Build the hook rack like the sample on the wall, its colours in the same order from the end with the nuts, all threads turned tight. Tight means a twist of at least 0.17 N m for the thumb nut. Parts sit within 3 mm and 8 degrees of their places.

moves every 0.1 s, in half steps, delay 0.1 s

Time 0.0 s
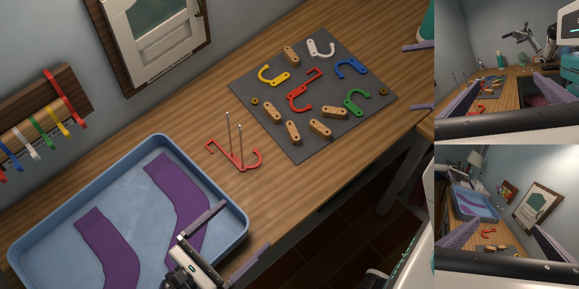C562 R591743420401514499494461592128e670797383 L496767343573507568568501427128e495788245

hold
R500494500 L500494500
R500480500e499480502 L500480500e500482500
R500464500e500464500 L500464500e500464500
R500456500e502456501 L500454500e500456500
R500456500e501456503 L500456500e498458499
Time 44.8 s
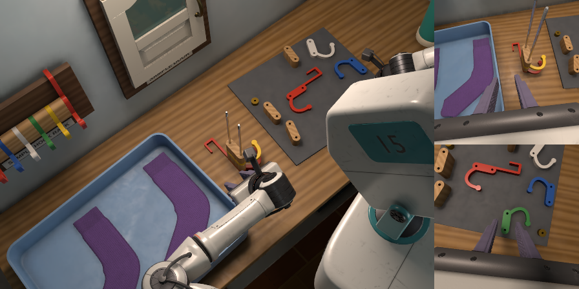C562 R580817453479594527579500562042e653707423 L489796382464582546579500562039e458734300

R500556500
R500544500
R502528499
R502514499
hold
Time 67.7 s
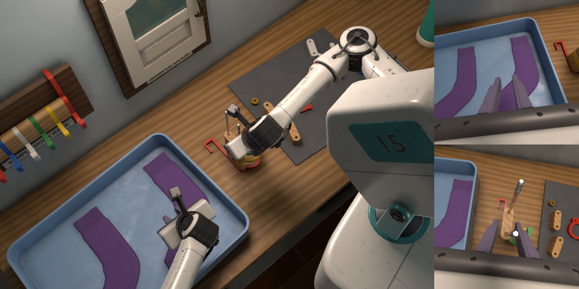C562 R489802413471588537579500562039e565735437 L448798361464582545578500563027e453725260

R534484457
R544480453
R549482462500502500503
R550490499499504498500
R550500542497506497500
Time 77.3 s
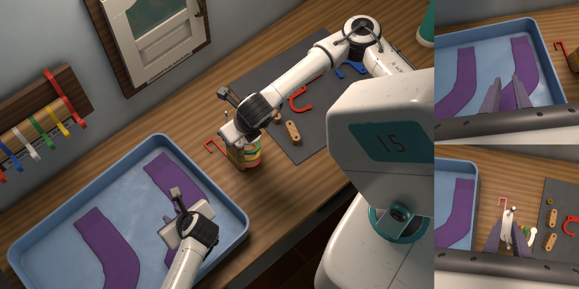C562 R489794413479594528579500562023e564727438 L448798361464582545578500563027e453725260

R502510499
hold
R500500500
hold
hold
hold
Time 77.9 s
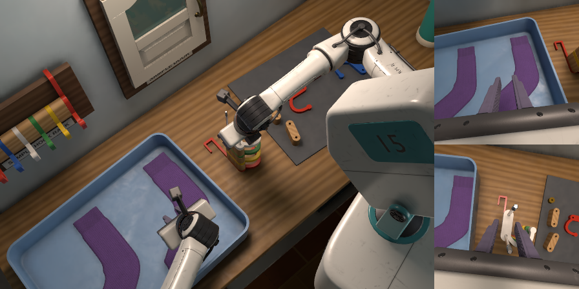C562 R489797413479594527579499562039e564728437 L448798361464582545578500563027e453725260

R512486484
R526470466
R537456451
R545450445500500500503
R548458461500502500500
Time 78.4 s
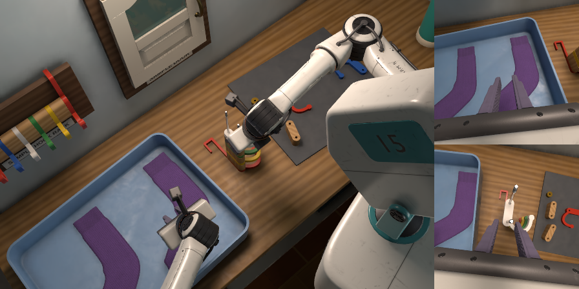C562 R495789405479594527579500562039e565725438 L448798361464582545578500563027e453725260

R546472486500506500500
R550490520499512498500
R555508548499516498500
R565530565499520498500
R572546573499522498500
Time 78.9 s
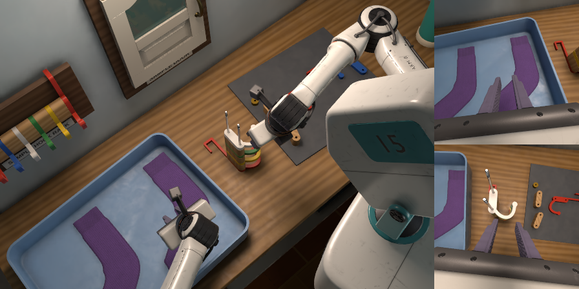C562 R509786409481594529584500554042e573723441 L448798361464582545578500563027e453725260

R569558573500522500500e586520523
R565568568500520500500
R560572559500518500500
R552570553502516499500
R540558540502512499500
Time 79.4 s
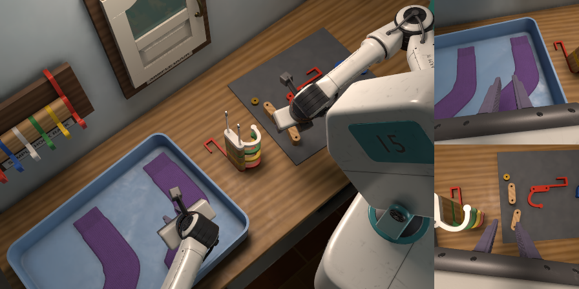C562 R527804427487594531593501536042e597730447 L448798361464582545578500563027e453725260

R525540526500508500500
R512520514500504500500
hold
hold
hold
hold
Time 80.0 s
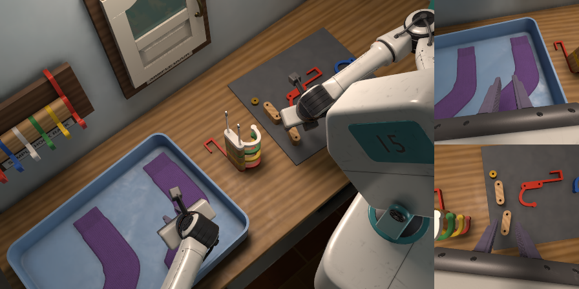C562 R532811432489594532595500531042e604734446 L448798361464582545578500563027e453725260

R500520500
R498542501
R500554500
R500556500
R499544498e490514498
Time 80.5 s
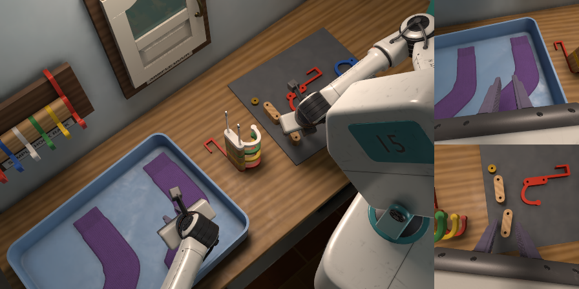C562 R532820432489594532595500531042e603737446 L448798361464582544578500563027e453725260

R499530498e490508498
R500514500e497502500
hold
hold
R500498500500500500460
R500498500500500500460
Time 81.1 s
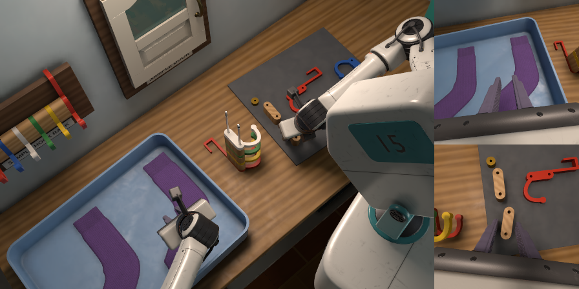C562 R532826432489594532595500531042e601739446 L448798361464582545578500563027e453725260

R500500500500500500460
hold
R500500500500500500461
hold
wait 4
R500472500
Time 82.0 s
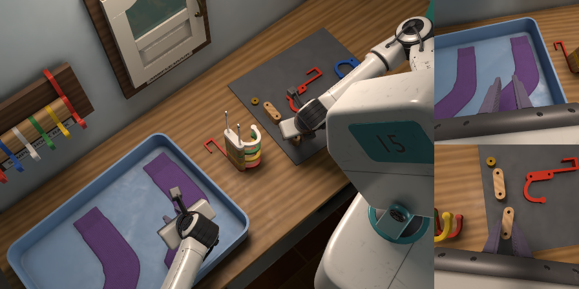C562 R532826432489594532595500531023e601739446 L448798361464582545578500563027e453725260

R497438500
R483408493500494500500
R471388485500488500500
R459380480500482497500e473448505
R452382476500480497500
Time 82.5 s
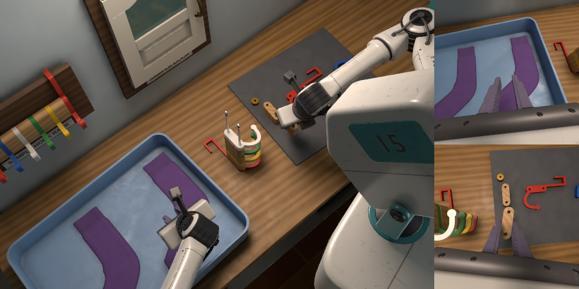C562 R528804430487594531593501537023e601733447 L448798361464582544578500563027e453725260

R449382475500478500500
R449384475500478500500
R451388477500478500500
R452396478500480500500
R461416483500484500500e470456489
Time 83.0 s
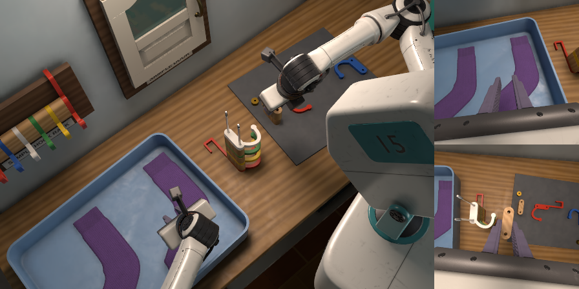C562 R514771423481594528583500556023e590719445 L448798361464582544578500563027e453725260

R473440487500488500500
R486468493
hold
hold
hold
hold
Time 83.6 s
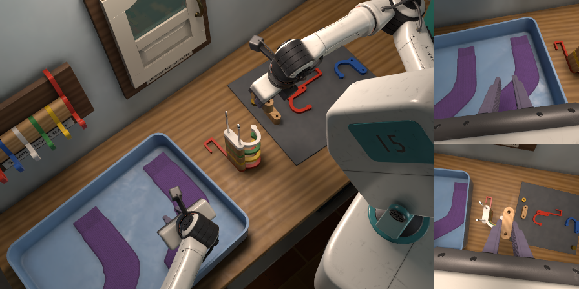C562 R509760421479594527579500562023e584712443 L448798361464582544578500563027e453725260

hold
R474502488
R448502477
R429502467501500502500
R423500467
R439504473500498503500
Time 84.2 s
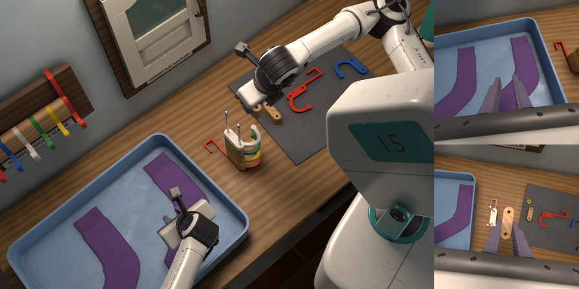C562 R499761416480594527579499562023e574711440 L448798361464582544578500563027e453725260

R461510483
R481514493
R495514497
R502514499
R501512502
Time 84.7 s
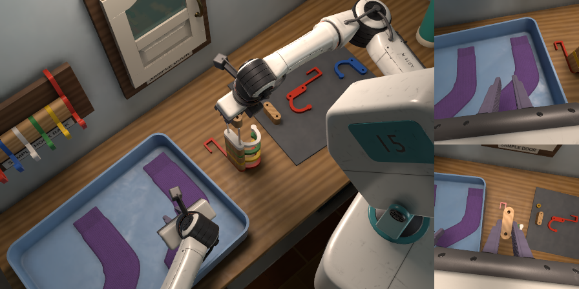C562 R489764412478594527578500562023e565712436 L448798361464582544578500563027e453725260

R500508500
hold
R500500500
hold
R500504500
R500528500
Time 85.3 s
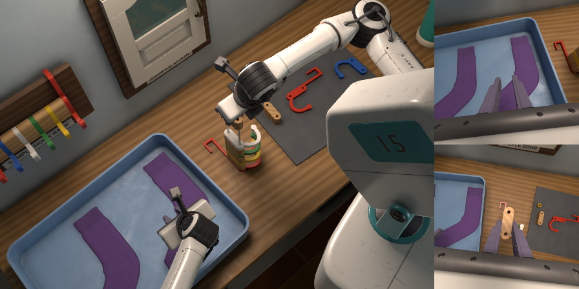C562 R489765412478594527578500562023e565713437 L448798361464582545578500563027e453725260

R500556500
R500576500
R500584500
R500572500
R502554499e501516502
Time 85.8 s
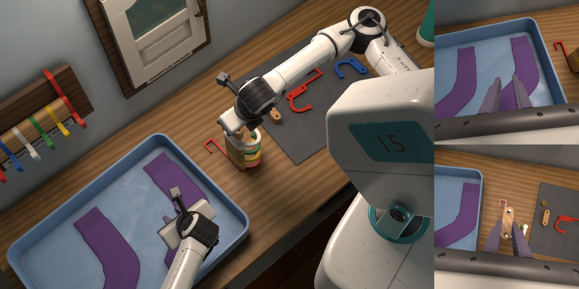C562 R489781412479594527578500562023e565721438 L448798361464582545578500563027e453725260

R502536499e501510502
R500522500500500500516
R499512498
hold
R500500500
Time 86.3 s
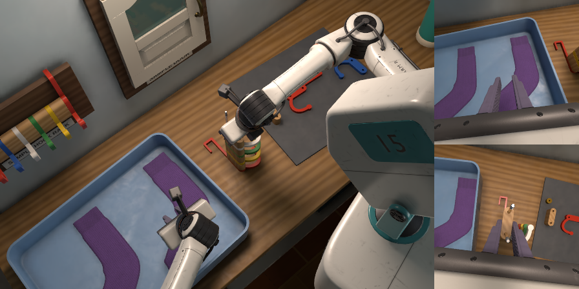C562 R489790412478594527578500562023e565724438 L448798361464582545578500563027e453725260

hold
hold
hold
hold
R515492481
R532484461
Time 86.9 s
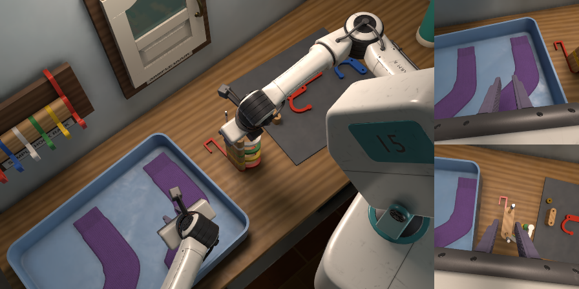C562 R490790412479594527578500562039e565724438 L448798361464582544578500563027e453725260

R547480454500502500500
R554484461500506500491
R557494492500512500500
R559504528499518498500
R567514564499526498500
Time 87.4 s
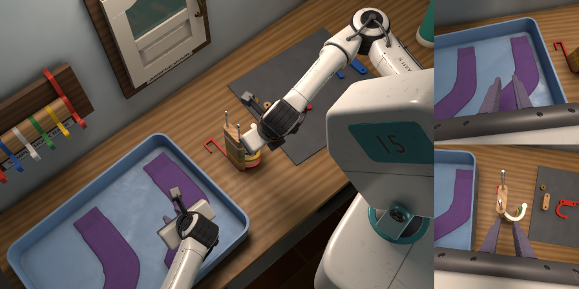C562 R505787406480594528583501555030e571723441 L448798361464582545578500563027e453725260

R575522586499530498500e589510529
R579524596502532499500e600508527
R579524596502534499500e598510518
R579524593499536498500e600512511
R580524595499536498500e595508502
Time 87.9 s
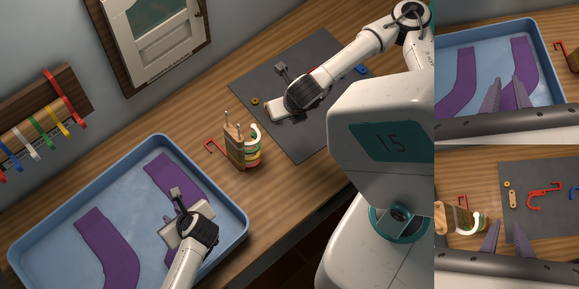C562 R524793429489594532595501530030e593725446 L448798361464582545578500563027e453725260

R579524596502536499500
R576524596502536499500
R576526596502540499500
R573528598502542499500
R571530600502544499500
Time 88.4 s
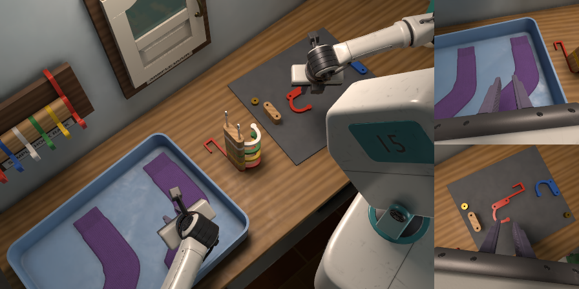C562 R546800455502594534600500494030e617728445 L448798361464582545578500563027e453725260

R568532600500546500500
R566532599501548502500
R563532599502550499500e503500500
R560534596502550499500e486498505
R553530591503548500500e483504505
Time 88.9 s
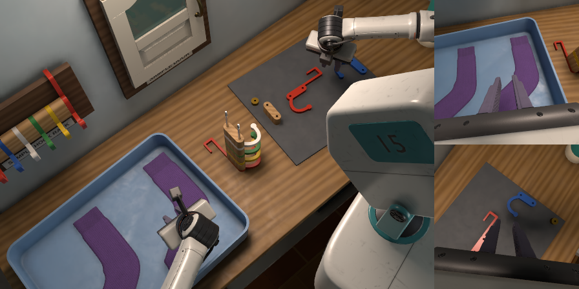C562 R566810486519594528584499446030e623730444 L448798361464582545578500563027e453725260

R543524571503538500500
R528518547502526499500
R513508524502512499500
hold
R498500501501500502500
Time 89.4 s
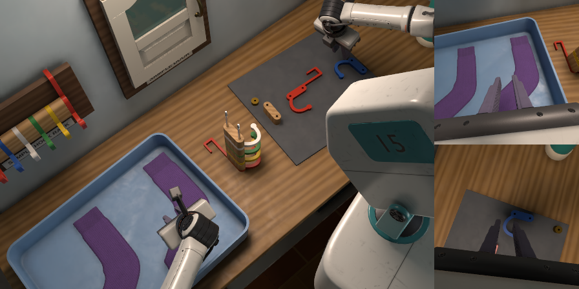C562 R573814497525594524571499429030e619731444 L448798361464582544578500563027e453725260

R500500500
R500504500
R497522503
R497542503
R498554501500502500500
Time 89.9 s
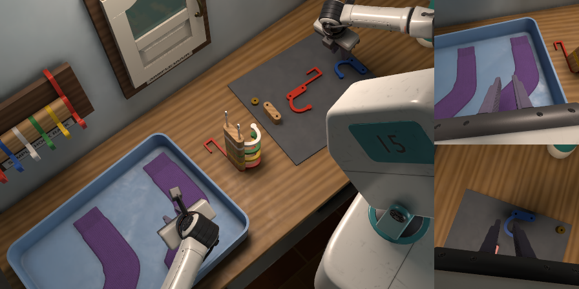C562 R573817498524594524570500429030e619732445 L448798361464582545578500563027e453725260

R496556501
R498544501
R500528500
R500514500
hold
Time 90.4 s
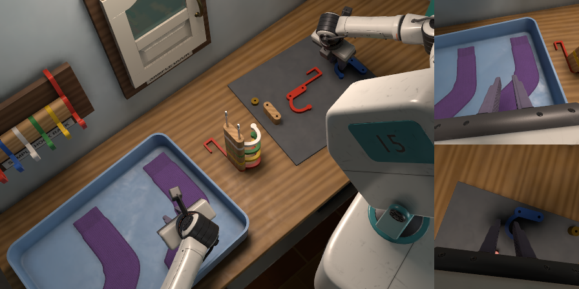C562 R573829498524594524570500428030e615736445 L448798361464582545578500563027e453725260

hold
R500500500500500500470
hold
hold
hold
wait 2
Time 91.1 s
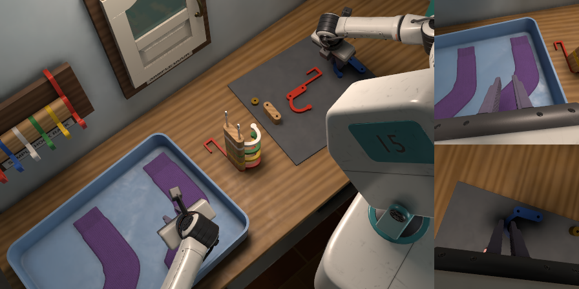C562 R573829498524594524570500428015e615736445 L448798361464582545578500563027e453725260

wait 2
R500474500
R499446498500498500500
R491434489496488501500
R480436477493476501500
R468448467487462501500
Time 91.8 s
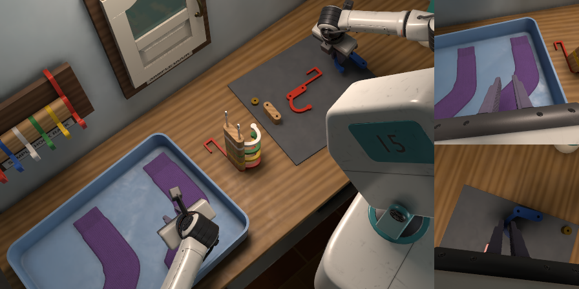C562 R572820497523594524573500431015e618733445 L448798361464582545578500563027e453725260

R458460455484450500500
R451464447484442503500
R450464443483438505500
R450462443483438505500
R450462443484436503500e498486501
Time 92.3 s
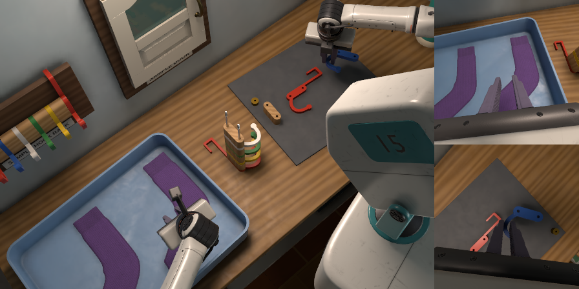C562 R560807484510598519596495474015e623730444 L448798361464582545578500563027e453725260

R450462443486436505500e497486503
R450462443487436506500e495490504
R450464443490436506500e491494502
R451462444492436507500e489492502
R451462444492434507500e487492503
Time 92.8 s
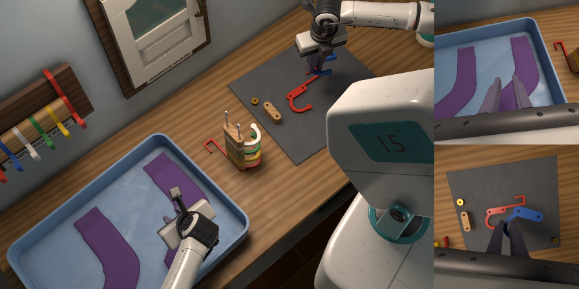C562 R547797469496600509594500535015e622727444 L448798361464582545578500563027e453725260

R451464444494434508500e484490503
R453464446495436510500e483494505
R453462446495436510500e480496504
R454464444496436511500e477492504
R455462446499436511500
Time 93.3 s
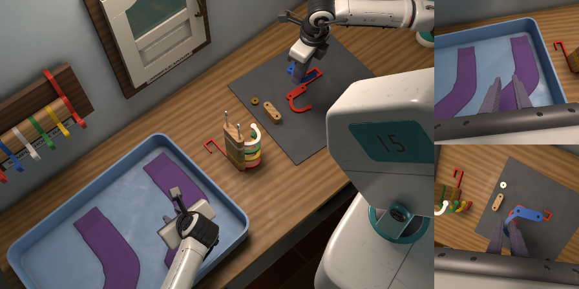C562 R533786453486599499555509583015e617725445 L448798361464582544578500563027e453725260

R455464446499434511500
R454464447501434513500
R454464447501436513500
R455462446503436513500
R457462448505436514500
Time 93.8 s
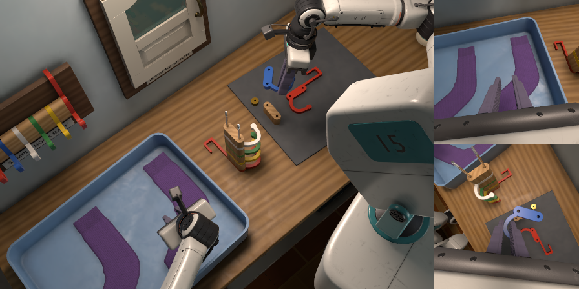C562 R521776438479597488495511599015e609723446 L448798361464582544578500563027e453725260

R457464448503438516500
R458466449502440514500
R462468454503442513500
R470474463502454511500e469490498
R480482475502470509500
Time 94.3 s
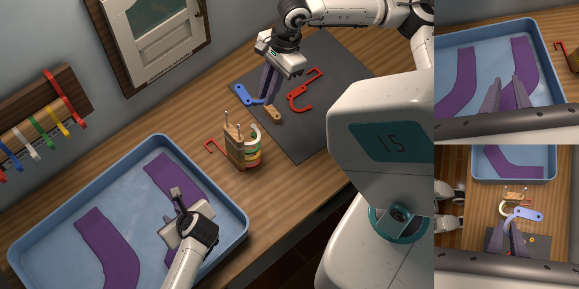C562 R508766423477595477435503576015e596721446 L448798361464582544578500563027e453725260

R489492488501486504500
hold
R500500500
hold
R499500496
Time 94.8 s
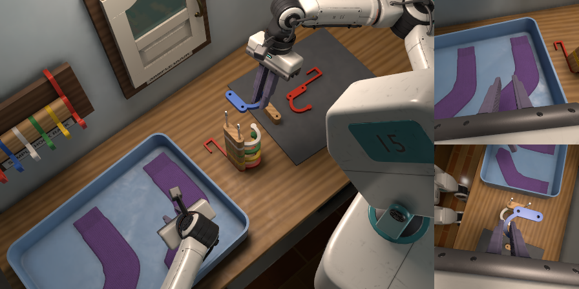C562 R506764420477594475428500570015e594720446 L448798361464582544578500563027e453725260

R492500478
R484502458
R486506457500498500500 L500500500
R488510468
R494514484
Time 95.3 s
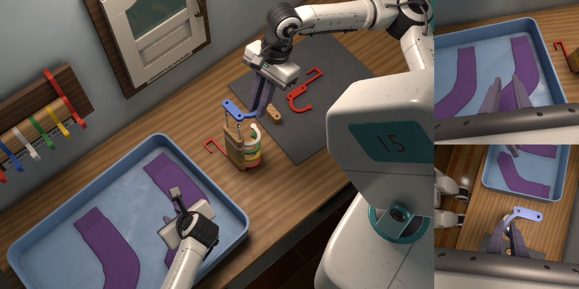C562 R503765412477594475428500569015e590720446 L448798361464582545578500563027e453725260

R499514496
R500514500
R500514500
hold
hold
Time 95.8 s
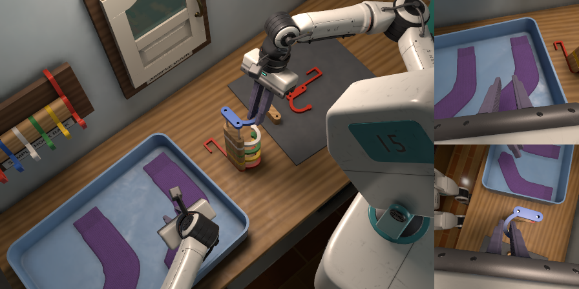C562 R503768411477594475428501569015e590722446 L448798361464582545578500563027e453725260

hold
R500520500
R500540500
R500554500
R500556500
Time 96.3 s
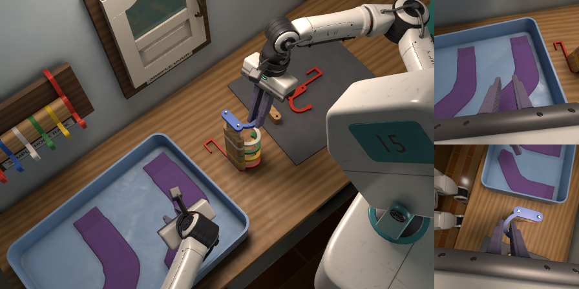C562 R503773411477594475428501569015e590723446 L448798361464582545578500563027e453725260

R500546500
R500530500
R500520500
R500516500500500500516
R500510500e504494502
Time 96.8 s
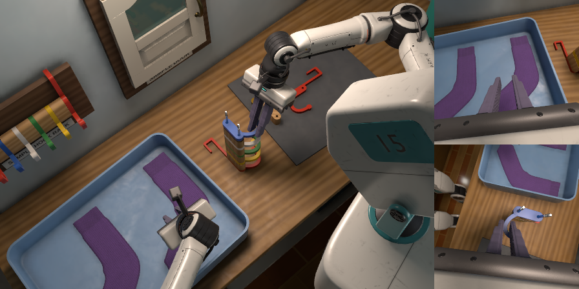C562 R503784411477594475428501569015e591728446 L448798361464582545578500563027e453725260

Re503494500
hold
R500500500
hold
hold
hold
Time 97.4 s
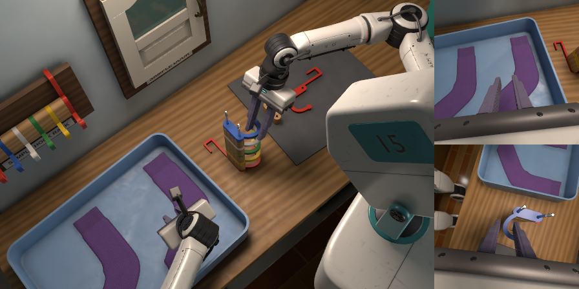C562 R503785411477594475428500569031e592728446 L448798361464582545578500563027e453725260

R509478511
R520458523500500500540
R525448534500502500540
R525454544503506497540
R524474564506512495540
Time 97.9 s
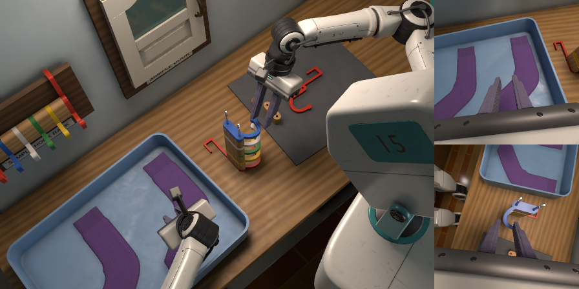C562 R508775418477594476429500571036e597724447 L448798361464582545578500563027e453725260

R523500578506516492540
R521534582508516491534
R520566578509514489500
R518590569509512489500
R516602561508510491500e503522500
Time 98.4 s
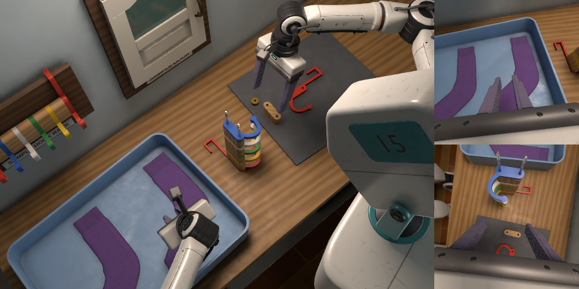C562 R513784438482597485439501579092e600726447 L448798361464582545578500563027e453725260

R515602553508510493500
R511596546508508493500
R509578535506506495500
R505556524505504496500
R503528513
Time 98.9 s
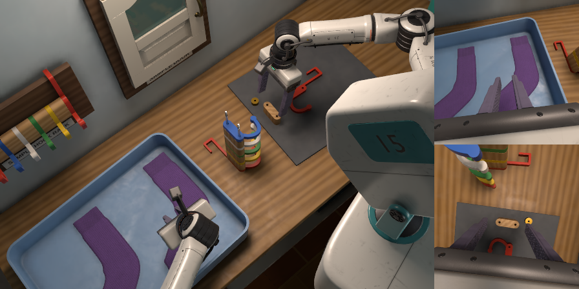C562 R517809450487599492445500584092e599733447 L448798361464582544578500563027e453725260

R501508504
hold
hold
R500520500502500499500
R500542500
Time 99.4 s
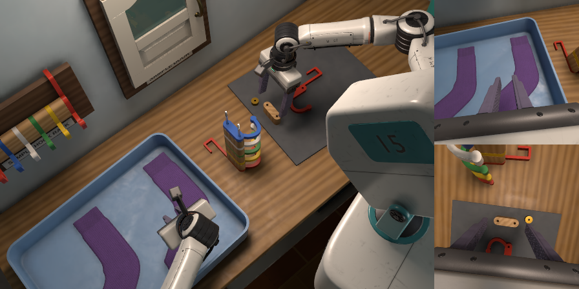C562 R517812451488599493445500584092e599734446 L448798361464582545578500563027e453725260

R502554499
R502554499
R500546500
R500530500
R500514500
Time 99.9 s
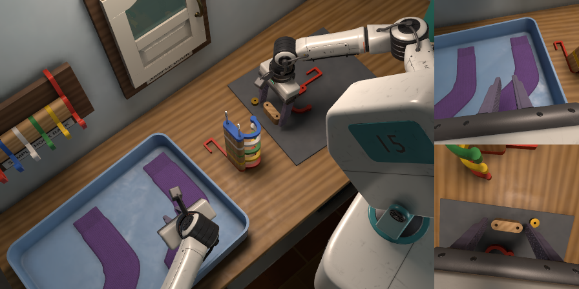C562 R517825451489599493445500584092e597739446 L448798361464582544578500563027e453725260

hold
hold
R500500500500500500460
R500500500500500500460
R500500500500500500460
R500500500500500500460
